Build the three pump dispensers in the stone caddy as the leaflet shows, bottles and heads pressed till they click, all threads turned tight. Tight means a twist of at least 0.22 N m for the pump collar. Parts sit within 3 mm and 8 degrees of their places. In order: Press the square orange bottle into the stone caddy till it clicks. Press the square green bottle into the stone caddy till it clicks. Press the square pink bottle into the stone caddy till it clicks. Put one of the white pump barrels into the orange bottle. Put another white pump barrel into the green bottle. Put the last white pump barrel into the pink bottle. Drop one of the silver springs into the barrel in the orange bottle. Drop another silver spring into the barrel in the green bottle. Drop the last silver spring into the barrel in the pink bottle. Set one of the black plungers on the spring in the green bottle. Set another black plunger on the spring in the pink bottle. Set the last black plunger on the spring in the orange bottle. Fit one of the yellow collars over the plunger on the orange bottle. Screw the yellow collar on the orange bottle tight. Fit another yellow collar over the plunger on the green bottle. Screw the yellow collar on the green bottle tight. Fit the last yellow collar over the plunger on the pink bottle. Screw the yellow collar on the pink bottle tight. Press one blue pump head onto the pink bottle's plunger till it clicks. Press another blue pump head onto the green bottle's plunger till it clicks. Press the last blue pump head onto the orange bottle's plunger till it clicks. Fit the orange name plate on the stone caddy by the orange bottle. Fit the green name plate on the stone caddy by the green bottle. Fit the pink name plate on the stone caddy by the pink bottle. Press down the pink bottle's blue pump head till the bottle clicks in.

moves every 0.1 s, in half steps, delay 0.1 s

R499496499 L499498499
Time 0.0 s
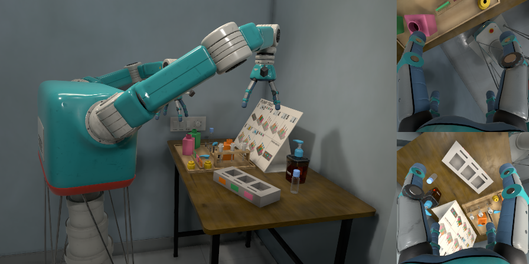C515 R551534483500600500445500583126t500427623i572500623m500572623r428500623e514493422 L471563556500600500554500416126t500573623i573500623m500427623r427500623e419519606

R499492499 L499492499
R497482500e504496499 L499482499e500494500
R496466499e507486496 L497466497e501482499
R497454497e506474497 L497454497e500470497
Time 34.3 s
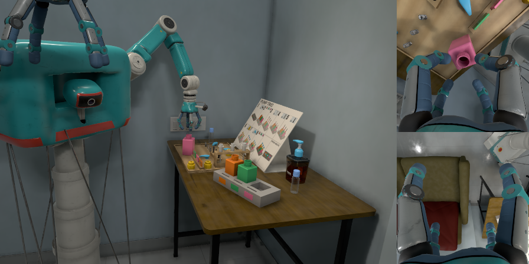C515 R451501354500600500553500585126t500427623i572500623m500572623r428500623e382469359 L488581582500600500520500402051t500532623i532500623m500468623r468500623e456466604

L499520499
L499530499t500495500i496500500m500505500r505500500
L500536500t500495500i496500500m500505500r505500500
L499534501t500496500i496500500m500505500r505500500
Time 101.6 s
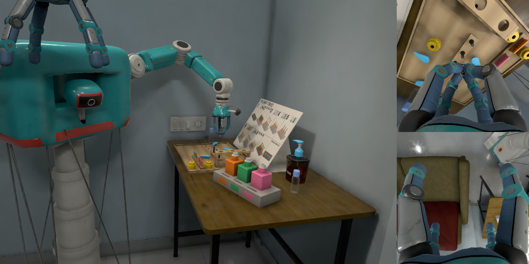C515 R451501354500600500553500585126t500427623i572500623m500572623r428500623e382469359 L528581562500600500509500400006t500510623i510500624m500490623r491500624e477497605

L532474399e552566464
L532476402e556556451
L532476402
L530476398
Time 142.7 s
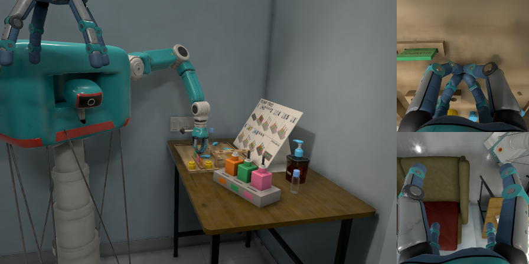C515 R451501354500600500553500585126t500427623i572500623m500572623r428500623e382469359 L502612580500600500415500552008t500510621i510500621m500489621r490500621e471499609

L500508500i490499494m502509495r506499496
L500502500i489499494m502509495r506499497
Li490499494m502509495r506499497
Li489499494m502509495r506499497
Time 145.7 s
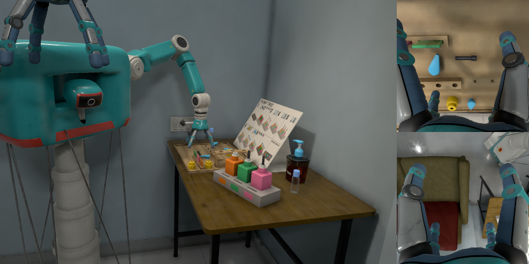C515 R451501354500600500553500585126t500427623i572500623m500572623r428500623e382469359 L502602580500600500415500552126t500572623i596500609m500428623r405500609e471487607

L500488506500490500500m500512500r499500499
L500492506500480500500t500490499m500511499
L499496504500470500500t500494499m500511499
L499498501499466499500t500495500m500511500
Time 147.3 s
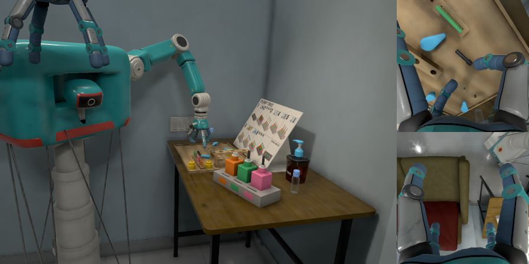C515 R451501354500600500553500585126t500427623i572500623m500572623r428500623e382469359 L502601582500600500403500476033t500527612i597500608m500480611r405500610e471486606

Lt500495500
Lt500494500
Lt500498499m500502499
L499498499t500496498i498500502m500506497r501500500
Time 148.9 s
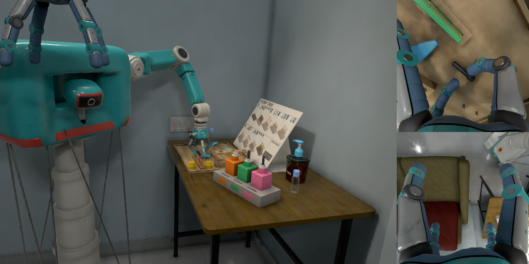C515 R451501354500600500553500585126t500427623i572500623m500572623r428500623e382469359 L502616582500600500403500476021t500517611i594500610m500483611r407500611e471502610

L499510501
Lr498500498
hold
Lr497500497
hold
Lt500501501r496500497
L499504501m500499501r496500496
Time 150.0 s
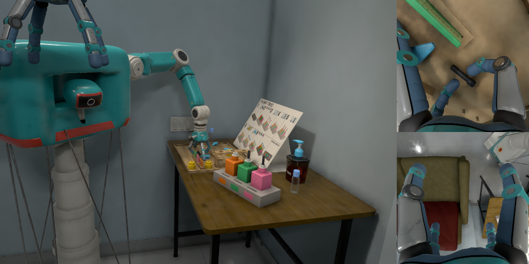C515 R451501354500600500553500585126t500427623i572500623m500572623r428500623e382469359 L502617582500600500403500476020t500517611i595500610m500483611r403500607e471503610

Lt500496501m500504501
hold
Lm500505500
L497504500t500496501m500504501
Lm500504501
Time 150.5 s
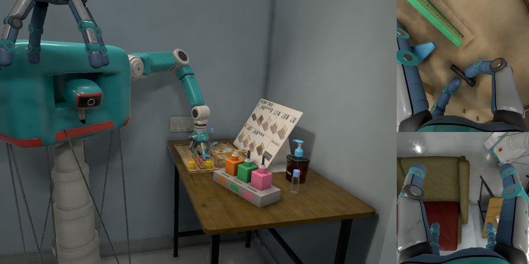C515 R451501354500600500553500585126t500427623i572500623m500572623r428500623e382469359 L502617582500600500403500476010t500512610i595500610m500488610r404500608e471503610

Lt500497501m500504501
Lt500496501m500504501
Lt500501500i501500499m500501500
Lt500499498i499500500m500503497r501500501
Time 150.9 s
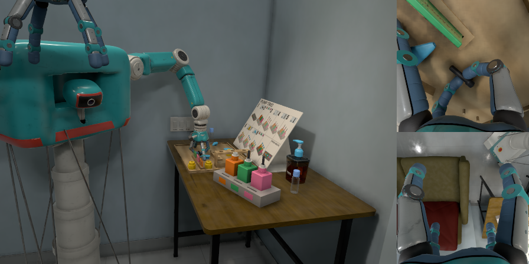C515 R451501354500600500553500585126t500427623i572500623m500572623r428500623e382469359 L502617582500600500403500476004t500509611i595500610m500491611r404500608e471503610

Lt500499498i497500503m500504497r503500503
Lt500498499i495500504r505500504
Li495500504r505500504
Li494500505r505500504
hold
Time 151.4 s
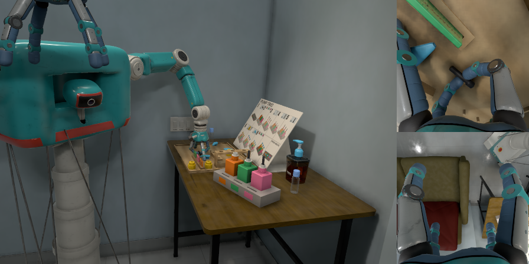C515 R451501354500600500553500585126t500427623i572500623m500572623r428500623e382469359 L502617582500600500403500476004t500509609i593500611m500492610r407500611e471503610

Lr505500504
L497498500
L496492501
L497486503i494500505r505500504
L499480501r505500504
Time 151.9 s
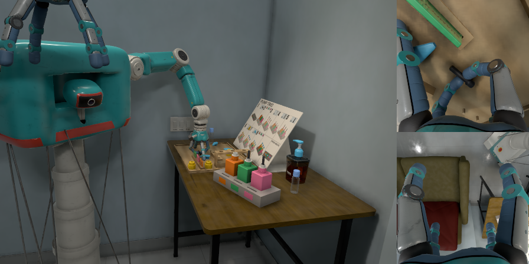C515 R451501354500600500553500585126t500427623i572500623m500572623r428500623e382469359 L502616582500600500403500476004t500509610i589500614m500492610r410500614e471502610

L500478500r506500504
L499478499
L500480500r505500503
L499480501r504500503
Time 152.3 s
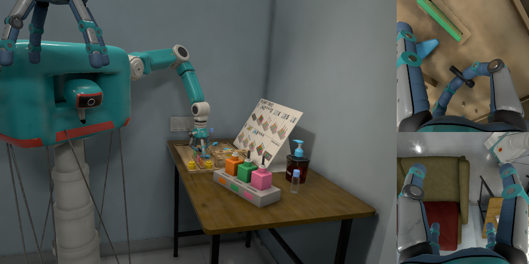C515 R451501354500600500553500585126t500427623i572500623m500572623r428500623e382469359 L502611582500600500403500475004t500509610i587500616m500492610r416500618e471497609

L499482501
hold
Lr499500499
Lr497500498
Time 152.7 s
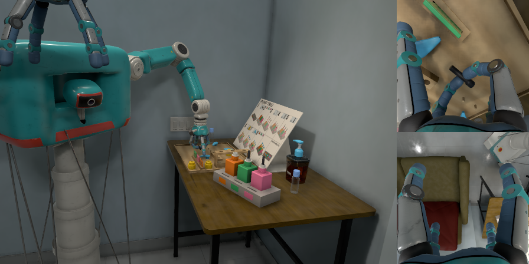C515 R451501354500600500553500585126t500427623i572500623m500572623r428500623e382469359 L502609582500600500403500475004t500509610i587500616m500492610r419500620e471495609

hold
L500492500r500500499
L500482500
L499468499
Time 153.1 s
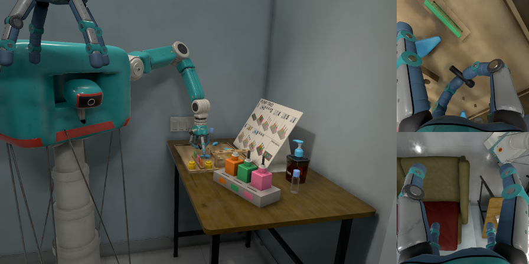C515 R451501354500600500553500585126t500427623i572500623m500572623r428500623e382469359 L502608582500600500403500476004t500509610i587500616m500492610r418500618e471493608

L497454500r503500502
L508442491
L529432473
L549436456500498500500
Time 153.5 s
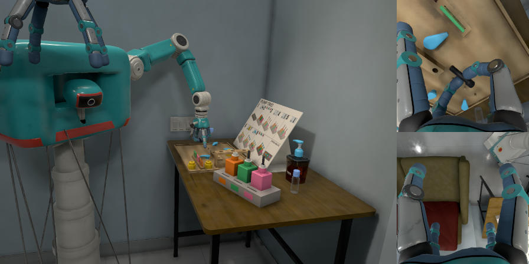C515 R451501354500600500553500585126t500427623i572500623m500572623r428500623e382469359 L505596579500600500403500476004t500509610i587500616m500492610r420500620e471483605

L563452441
L574468433
L579476431
L574484433e538596493
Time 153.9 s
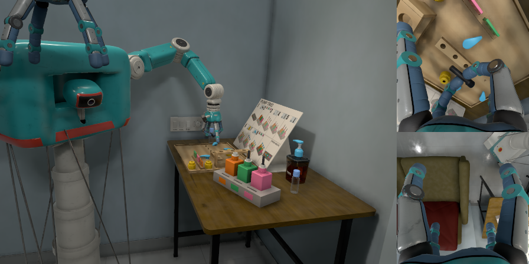C515 R451501354500600500553500585126t500427623i572500623m500572623r428500623e382469359 L521588565500600500403500475004t500509610i587500616m500492610r421500620e475496607

L570500437500500500500e546594476
L553516451
L528530474
L508528494500500500500
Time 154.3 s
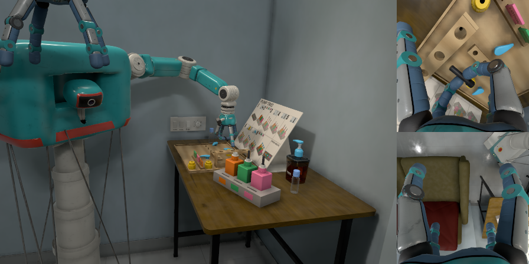C515 R451501354500600500553500585126t500427623i572500623m500572623r428500623e382469359 L533592555500600500403500475004t500509610i587500616m500492610r421500620e483513601

L500514500
hold
hold
hold
L499510501
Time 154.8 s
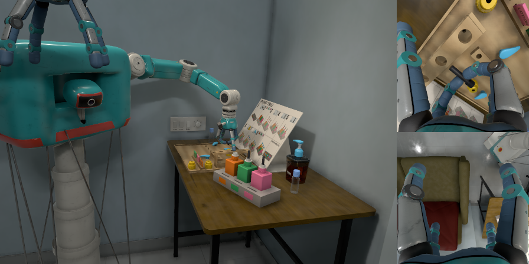C515 R451501354500600500553500585126t500427623i572500623m500572623r428500623e382469359 L533594555500600500403500475004t500509610i587500616m500492610r421500620e483514601

L500522500
L499524499
L499518499
L499512501
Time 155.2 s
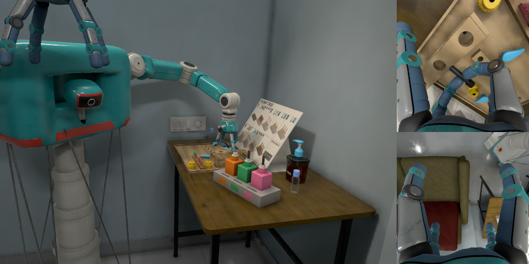C515 R451501354500600500553500585126t500427623i572500623m500572623r428500623e382469359 L533598554500600500403500475004t500509610i587500616m500492610r421500620e483518600

L499508501
L499504501
L499502501
L499502501
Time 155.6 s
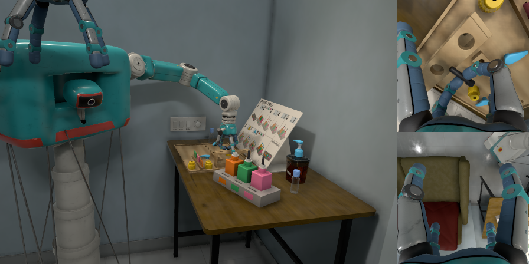C515 R451501354500600500553500585126t500427623i572500623m500572623r428500623e382469359 L533600554500600500403500475004t500509610i587500616m500492610r421500620e483519600

L500504500
L500504500
L500502500
hold
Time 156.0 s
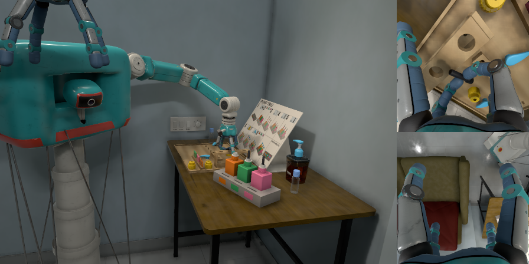C515 R451501354500600500553500585126t500427623i572500623m500572623r428500623e382469359 L533602554500600500403500475003t500509610i587500616m500492610r421500620e484520600

Lt500497499m500503499
L497494503
L497492506
L496486510t500497498m500504498
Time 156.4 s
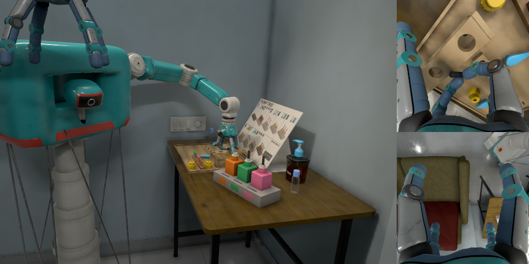C515 R451501354500600500553500585126t500427623i572500623m500572623r428500623e382469359 L533601555500600500403500475003t500508610i587500616m500492610r421500620e483519600

L494476511
L496462510
L497456509
L496470504
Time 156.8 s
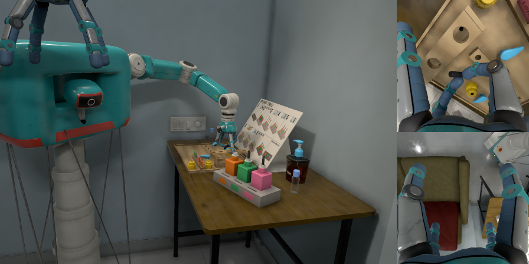C515 R451501354500600500553500585126t500427623i572500623m500572623r428500623e382469359 L532595557500600500403500475003t500508610i587500616m500492611r421500620e482513602

hold
L499496501
hold
hold
hold
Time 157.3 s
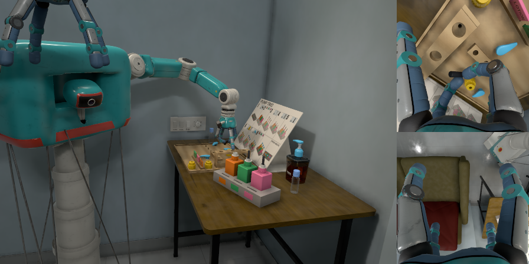C515 R451501354500600500553500585126t500427623i572500623m500572623r428500623e382469359 L532593557500600500403500475003t500508610i587500616m500492611r421500620e482512602

L500476500
L500452500
L499432501
L497426500
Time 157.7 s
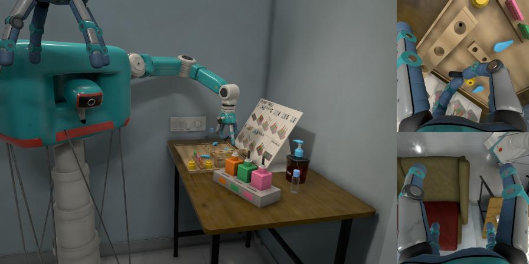C515 R451501354500600500553500585126t500427623i572500623m500572623r428500623e382469359 L532584557500600500403500475003t500508610i587500616m500492611r421500620e481507603

L497434500500494500500
L497446500500488500500
L499456499500480500500
L497464497500472500500
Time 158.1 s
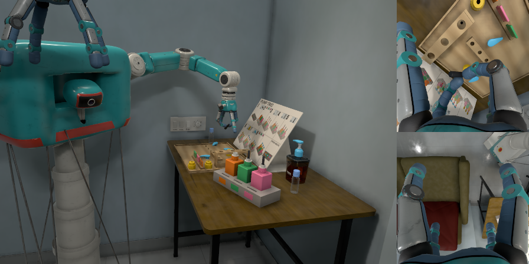C515 R451501354500600500553500585126t500427623i572500623m500572623r428500623e382469359 L532572557500600500406500466003t500508610i587500616m500492611r421500620e479499603

L497468492500470500500
L496472484500470500500
L496478479499470501500
L494482475499472501500
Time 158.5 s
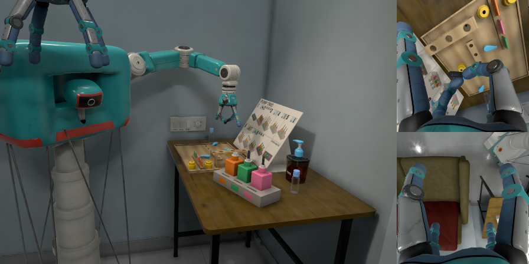C515 R451501354500600500553500585126t500427623i572500623m500572623r428500623e382469359 L531567554500600500417500445003t500508610i587500616m500492611r421500620e480498603

L493486470500470500500
L491490469500470497500
L491494469500470492500
L493496470500472486500
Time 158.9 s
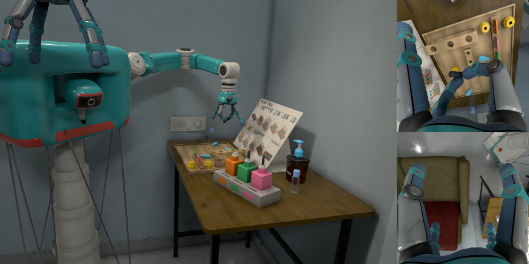C515 R451501354500600500553500585126t500427623i572500623m500572623r428500623e382469359 L530565547503600500431502427003t500508610i587500616m500492611r421500620e482500602

L493496476501476484500
L493496482500482486500
L496498484498486487500
L497498486498486487500
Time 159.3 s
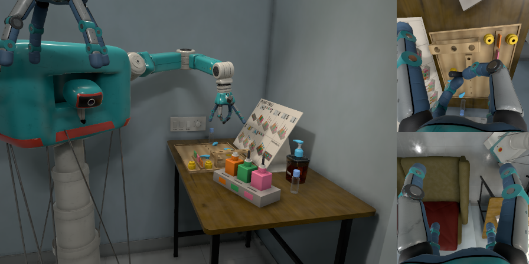C515 R451501354500600500553500585126t500427623i572500623m500572623r428500623e382469359 L529564542513599501444508418003t500508610i587500616m500492611r421500620e482500601

L496498484498484487500
L493498485498484487500
L494498486498486487500
L496498484497486486500m500505497
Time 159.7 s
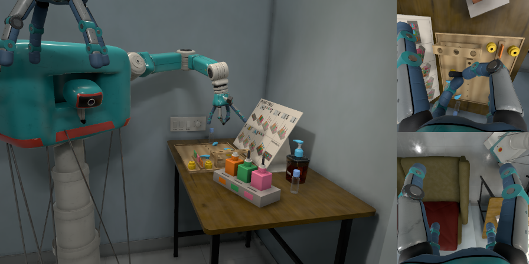C515 R451501354500600500553500585126t500427623i572500623m500572623r428500623e382469359 L528564539523597502455512412003t500508610i587500616m500492611r421500620e482501601

L496498484497486486500
L494498486497486486500
L494498486497486486500
L494500486497486489500
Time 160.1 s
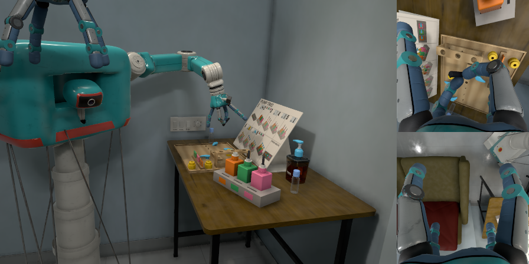C515 R451501354500600500553500585126t500427623i572500623m500572623r428500623e382469359 L528564535533594502466514407003t500508610i587500616m500492611r421500620e483503600

L496500484496486487500
L496498484497486486500
L494498483497486486500
L496498484494488486500
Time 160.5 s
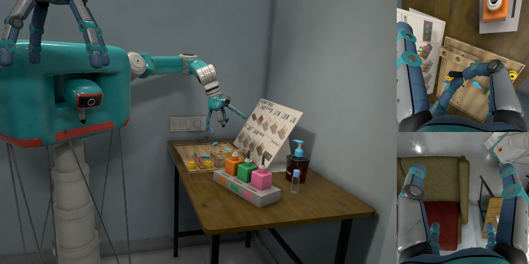C515 R451501354500600500553500585126t500427623i572500623m500572623r428500623e382469359 L527564531542591504478514404003t500508610i587500616m500492611r421500620e485507599

L494498486494488486500
L494498486494486486500
L496498484494486486500
L496498484493488487500
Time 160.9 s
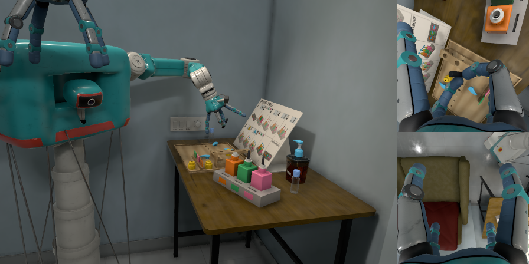C515 R451501354500600500553500585126t500427623i572500623m500572623r428500623e382469359 L526564528551586504489511401003t500508610i587500616m500492611r421500620e487512597

L496498484493488487500
L493498485494488486500
L494498483494488486500
L494500483493488485500
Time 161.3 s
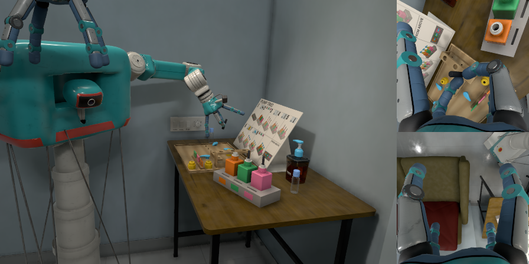C515 R451501354500600500553500585126t500427623i572500623m500572623r428500623e382469359 L526564524559581505499507400003t500508610i587500616m500492611r421500620e489517594

L493500476491488480500
L491500463493488476500
L491504446497492475500e529556439
L492510434500498475500e536540423
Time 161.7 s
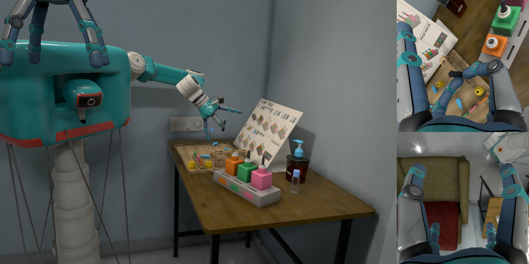C515 R451501354500600500552500585126t500427623i572500623m500572623r428500623e382469359 L524565516571570506508501400003t500508610i587500616m500492611r421500620e494528584

L502522438501500482500e533520429
L511536452501500490500e525508443
L517540474500500494500e515496470
L518534496e508486491
